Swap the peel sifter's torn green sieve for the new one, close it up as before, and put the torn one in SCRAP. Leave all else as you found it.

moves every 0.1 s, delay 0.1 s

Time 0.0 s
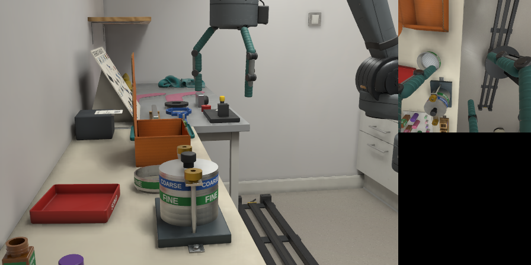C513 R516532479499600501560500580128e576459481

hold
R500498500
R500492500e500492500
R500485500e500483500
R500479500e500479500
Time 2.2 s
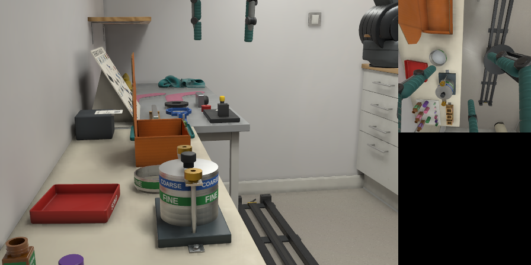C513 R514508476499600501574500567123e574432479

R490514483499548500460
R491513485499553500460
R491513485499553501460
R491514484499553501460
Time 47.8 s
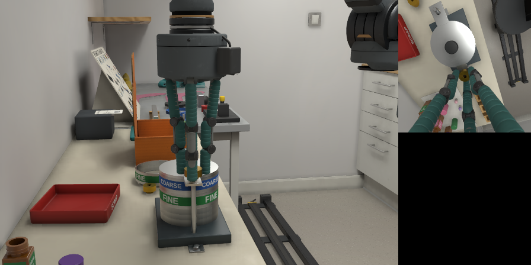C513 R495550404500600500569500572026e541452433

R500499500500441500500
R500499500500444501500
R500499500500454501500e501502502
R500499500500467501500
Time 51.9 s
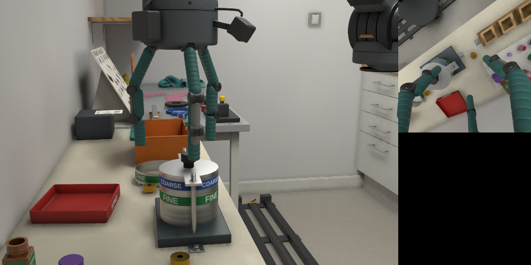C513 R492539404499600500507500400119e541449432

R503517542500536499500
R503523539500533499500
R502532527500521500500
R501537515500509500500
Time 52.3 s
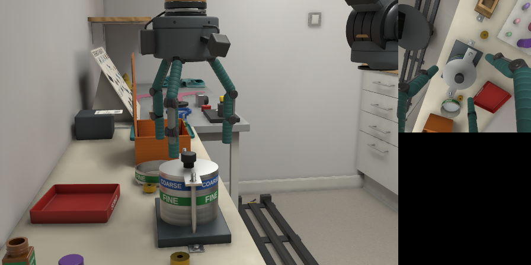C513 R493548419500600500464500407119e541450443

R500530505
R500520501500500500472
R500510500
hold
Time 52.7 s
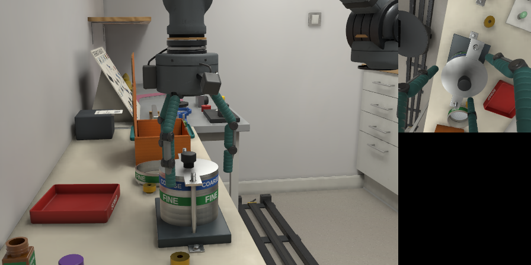C513 R493560421500600500460500408115e538454443

R500500500
hold
hold
hold
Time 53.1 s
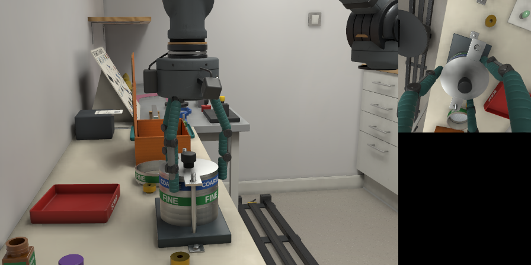C513 R493560421500600500460500408098e538454443

hold
R500491500
R499481499500501500500
R496470496500504500500
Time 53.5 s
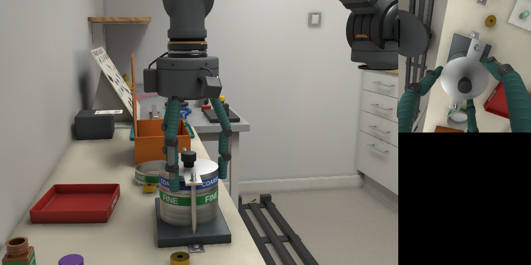C513 R493556421500600500460500408098e539452443

R490465491500508500500
R478474481500513500500
R466488472501517500500
R461503467501519500500
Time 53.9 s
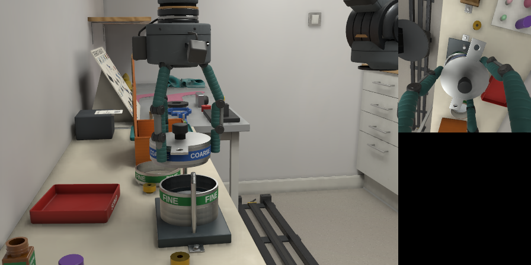C513 R486545416501600499446500416098e535455437

R461514466500520501500
R466526471500520502500
R471536477500520502500
R479545484500520502500
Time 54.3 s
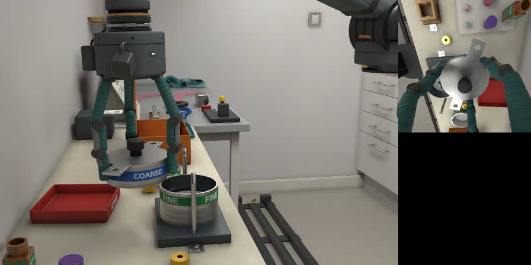C513 R471554402501600500423501436098e523475423

R488548491500518501500
R495541497499512501500
R497530500499505501500
R499517501
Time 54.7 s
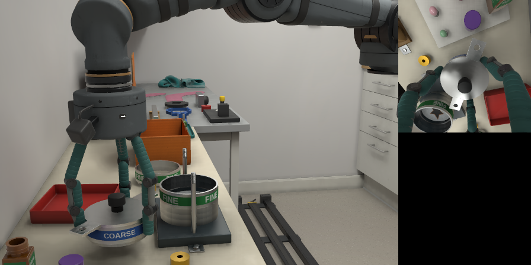C513 R467573399501600500411501455098e520488420

R499508500500500501516
R500502500
hold
R500501501
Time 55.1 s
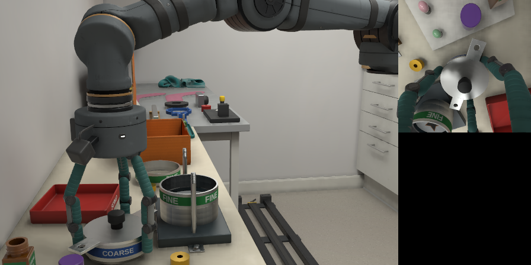C513 R466576399500600500411500455107e520488420

hold
hold
hold
hold
R500486500
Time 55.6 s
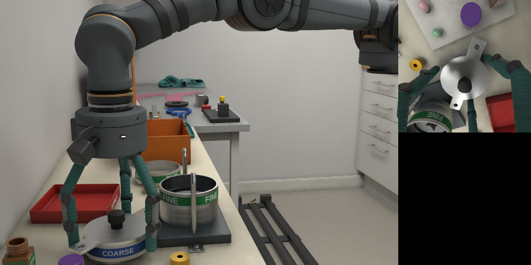C513 R466576399500600500411500455114e519489420

R502472500499502500500e504482506
R509465503497513502500
R518464507495524504460
R525468511491529506460
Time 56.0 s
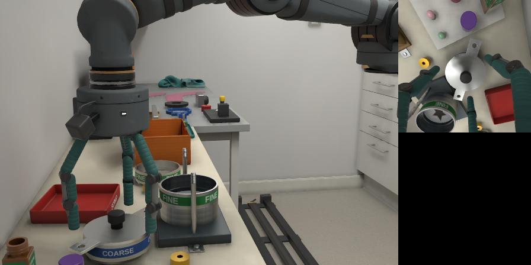C513 R470563400496600497404495472114e525473427

R530476512487532507460
R534481513484534507460
R540483514480538506460
R543485515476539505460
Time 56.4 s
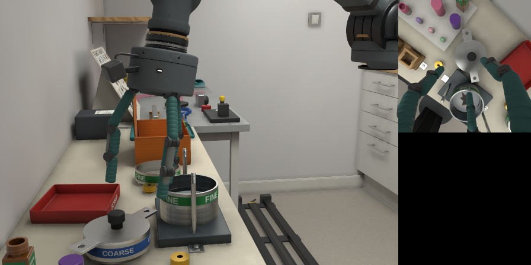C513 R482554405479596482403483519088e545451445

R539491515478534502460
R534498514481529499460
R527505511484523498463
R519512508489515498500
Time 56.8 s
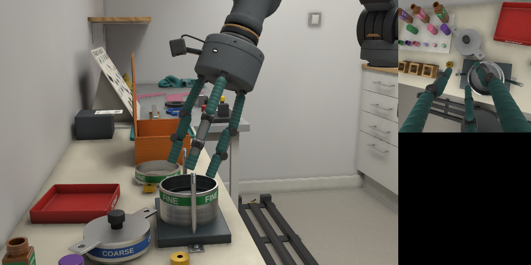C513 R498551411462587468426492567052e564446458

R512515504494509497500
R504510500497504498500
R499504498
hold
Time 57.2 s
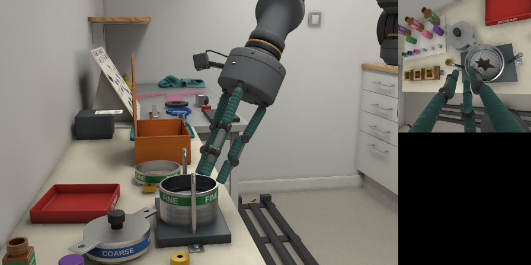C513 R502555412459585466436500577028e568451460

hold
R500512499
R500524499500499499500
R502523499
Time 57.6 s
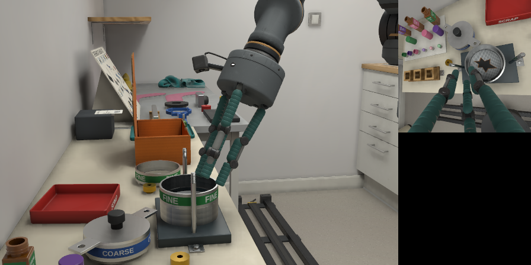C513 R502559412460585466435500576028e568456459

R501515500500500500472
R500508500
R499503500
R500501500
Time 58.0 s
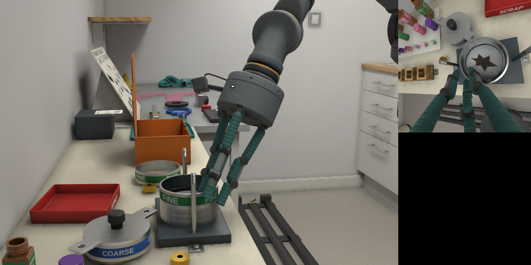C513 R503565412460585465435500576013e568460459

hold
hold
hold
R499490500
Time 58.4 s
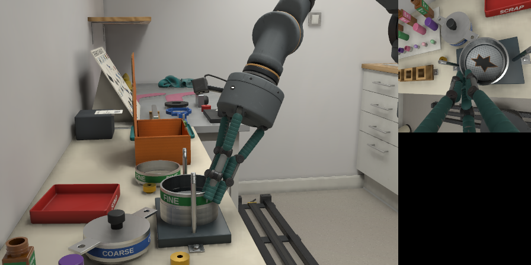C513 R503565412460585465435500576007e568460459

R496480501
R484482505500502500500
R470489508500504499500
R459498511500506499500
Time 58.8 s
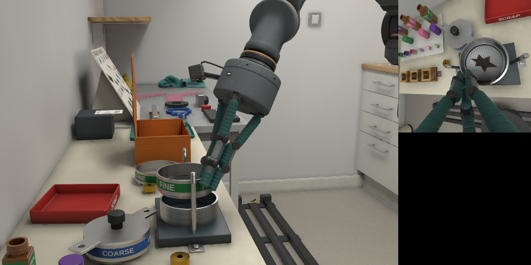C513 R498558414460585466437501577007e562453460

R452503513501507500500
R450507514501508501500
R449508514501509502500
R449509514501509502500
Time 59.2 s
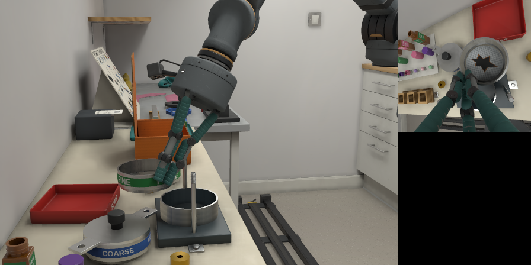C513 R475560420457586471446501584007e546456458

R449508514501509502500
R450508514501509502500e470517493
R453508513500508502500e473519495
R463505511500505501500
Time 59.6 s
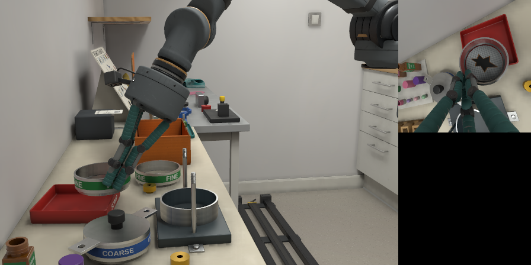C513 R453564426453585477457501590007e532463455

R475504508500503501500
R487502504
hold
hold
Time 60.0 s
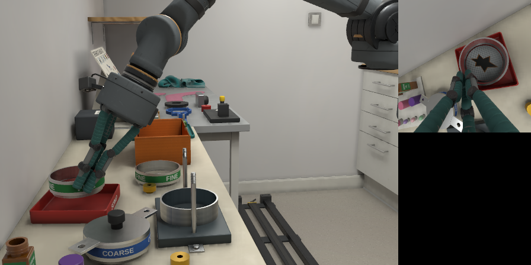C513 R446565428452585478459500591007e527466454

hold
R500508501
R500516502
R500519501
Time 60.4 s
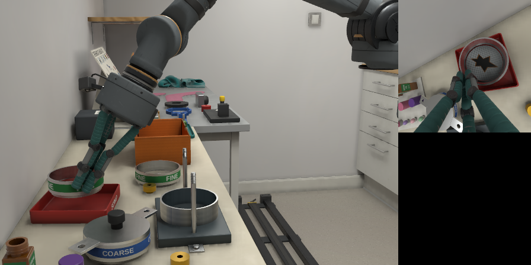C513 R447568428452585478459500591007e527469454

R500516501
R500510500
R500505500500500500512
R500502500
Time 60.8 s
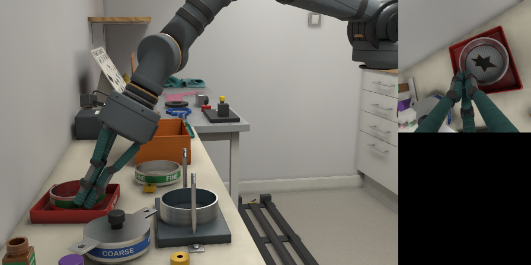C513 R446574428452585478459500591008e526473455

hold
R500501500
hold
hold
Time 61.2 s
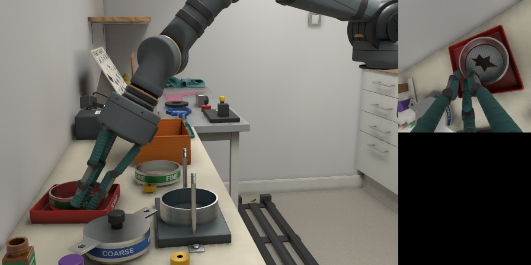C513 R446574428452585478459500591019e526473455

hold
R500489500
R501478501
R507475504
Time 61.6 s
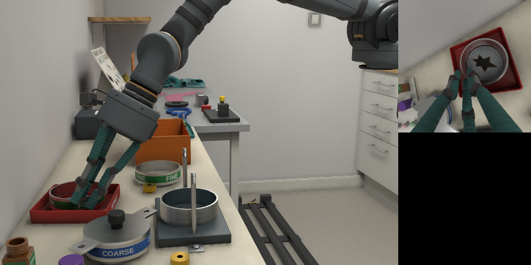C513 R446569429452585478460500591019e527469455

R515479508500501500509
R525487516500502501500
R535495523500502501500
R541500526499502501500
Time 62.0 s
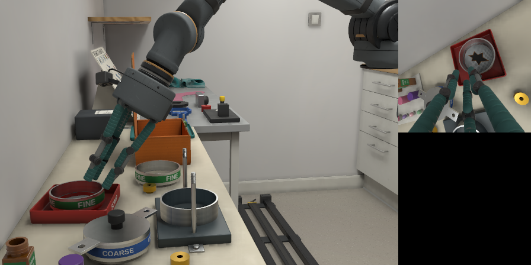C513 R457563435450584480462500592028e536461461

R542502526499502502500
R541504525499502502500
R538505523499502501500
R530504517
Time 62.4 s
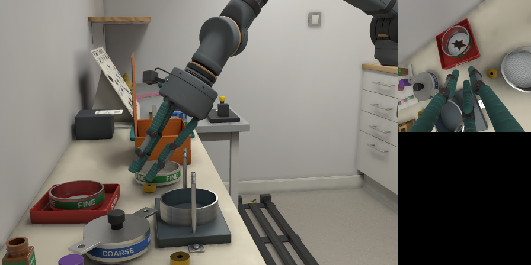C513 R476565447446582481466499594028e555462471

R520503511
R510502505
hold
hold
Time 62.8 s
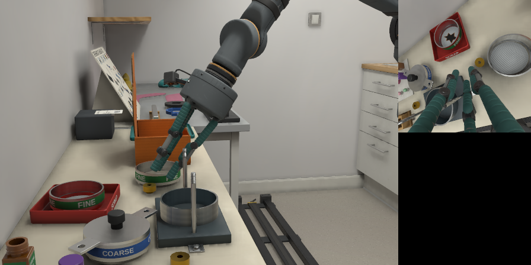C513 R480565449446582481465500594028e561463474

hold
R500502512
R500504524500500499500
R501506532500500498500
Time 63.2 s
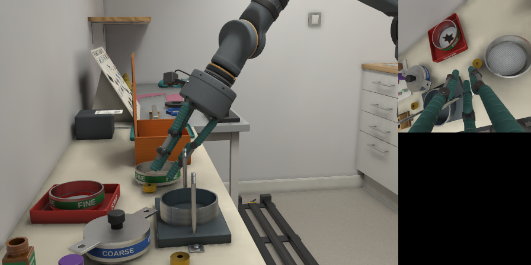C513 R480566455448583481465500594028e561464477

R500509534501500498500
R500514524
R500516511
R500515503
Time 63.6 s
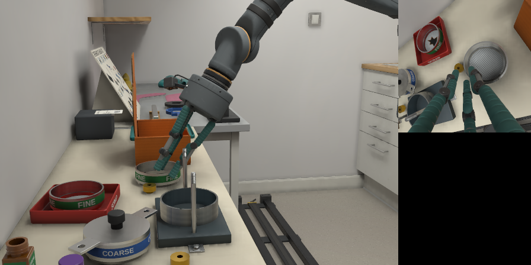C513 R481572464449584481465500594028e562470482

R500512501500500500472
R500507500
hold
hold
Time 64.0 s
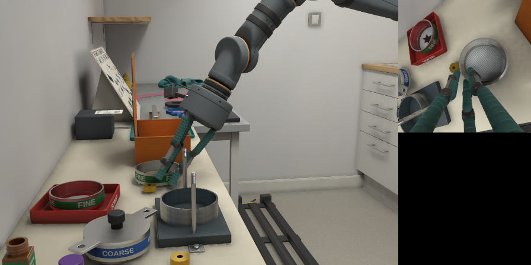C513 R481575464449584481465500594010e561473482

hold
hold
hold
hold
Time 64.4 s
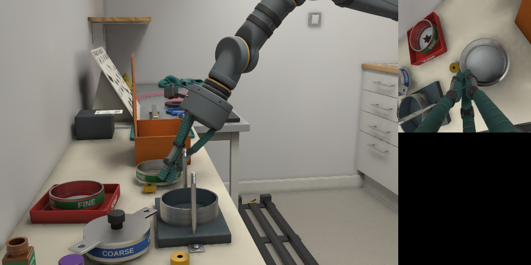C513 R481575464449584481465500594007e561473482

R500490500
R500478500500499500500e504482502
R500463499501497500500e505471502
R502454496501495500500
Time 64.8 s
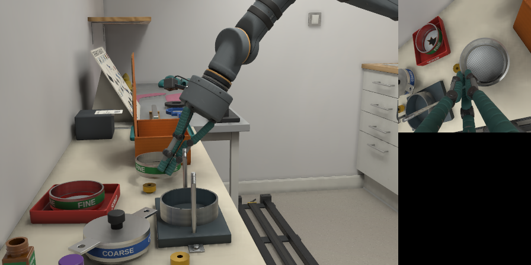C513 R481563464449584480463499593006e563466483

R504451490501492500500
R509456482501491499500
R513462471501490499500
R518471462500490498500
